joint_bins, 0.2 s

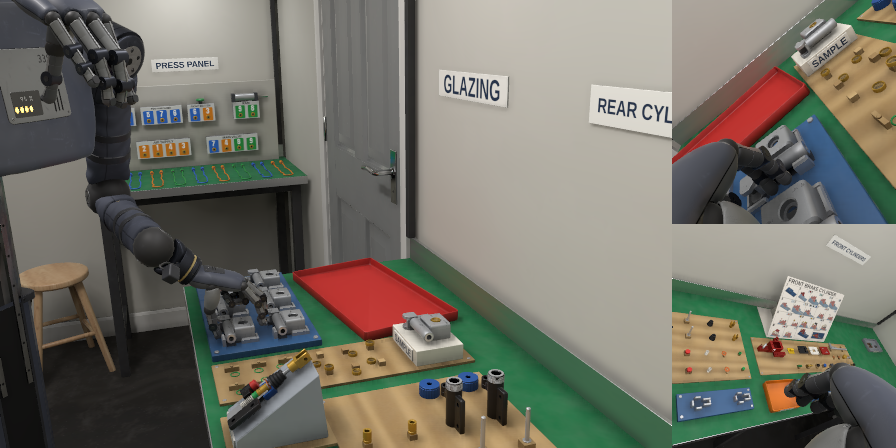R joints 98 59 -66 126 78 -97 63, 460 -217 511, 0 0 -100, 100 0 0, 96, tips 15 -12 123, 21 106 124, 4 106 125, -13 107 122, -28 104 102. L joints -23 12 -30 112 -50 -75 83, 337 204 32, 16 13 -98, -72 -66 -20, 71, tips 15 -4 124, 24 -90 126, 7 -89 126, -10 -41 65, -21 -39 59. Torso joints 874. Base. Camera 1046 -774 566, -43 86 -27, 90 44 -3

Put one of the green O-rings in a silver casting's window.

128 128 128 128 128 128 128 255 128 128 128 128 128 128 128 128 128 128 128 128 128 128 128 127 128 128 136 129 124 122 187 128 128 128 128 128 128 128 128 128 128 128 128 128 128 129 128 128 128 128
